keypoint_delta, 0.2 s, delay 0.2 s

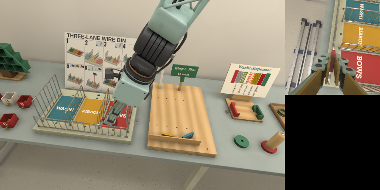R -94 489 390, -41 91 4, 11 0 99, 8. Camera 603, 4 68 73, 100 -6 0

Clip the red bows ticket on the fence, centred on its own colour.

R500512501501500508499500492
